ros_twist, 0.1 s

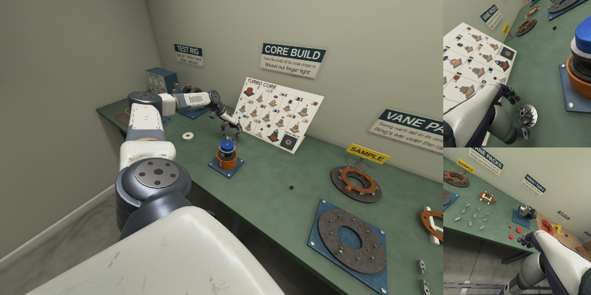R 342 -523 1175, 0 0 -100, 100 0 0, 96, tips 15 -12 123, 21 106 124, 4 106 125, -13 107 122, -28 104 102. L 493 588 909, 0 0 -100, -80 59 0, 58, tips 15 -10 125, 24 -83 125, 6 -83 125, -10 -40 67, -21 -39 60. Base. Head 57 43. Camera 95 69 1422, 40 61 -69, 84 -54 0

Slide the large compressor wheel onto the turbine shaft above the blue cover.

right_twist: {linear: {x: 0.000, y: 0.000, z: 0.000}, angular: {x: 0.00, y: 0.00, z: 0.00}}
right_gripper: {position: 0.096}
right_thumb: {thumb_x: 0.000, thumb_y: 0.000, thumb_z: 0.000}
right_index: {index_x: 0.000, index_y: 0.000, index_z: 0.000}
right_middle: {middle_x: 0.000, middle_y: 0.000, middle_z: 0.000}
right_ring: {ring_x: 0.000, ring_y: 0.000, ring_z: 0.000}
right_little: {little_x: 0.000, little_y: 0.000, little_z: 0.000}
left_twist: {linear: {x: 0.015, y: -0.010, z: -0.090}, angular: {x: 0.00, y: 0.00, z: 0.00}}
left_gripper: {position: 0.058}
left_thumb: {thumb_x: 0.000, thumb_y: 0.000, thumb_z: 0.000}
left_index: {index_x: 0.000, index_y: 0.000, index_z: 0.000}
left_middle: {middle_x: 0.000, middle_y: 0.000, middle_z: 0.000}
left_ring: {ring_x: 0.000, ring_y: 0.000, ring_z: 0.000}
left_little: {little_x: 0.000, little_y: 0.000, little_z: 0.000}
cmd_vel: {linear: {x: 0.000, y: 0.000}, angular: {z: 0.00}}
head: {pan: 0.00, tilt: 0.00}
